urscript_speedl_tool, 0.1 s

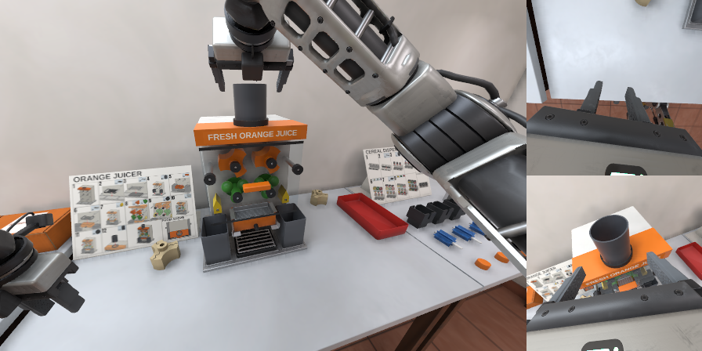R -26 -18 414, -8 51 86, 100 1 9, 110. L -367 346 188, -1 99 15, 100 0 10, 42. Base. Camera 538, 0 42 91, 100 0 0

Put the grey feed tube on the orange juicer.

speedl(in_tool([-0.052, 0.003, -0.083, 0.00, 0.00, 0.00]), a=5) # right
rq_move(0) # right
speedl(in_tool([0.000, 0.000, 0.000, 0.00, 0.00, 0.00]), a=5) # left
rq_move(159) # left
set_base([0.000, 0.000, 0.00])
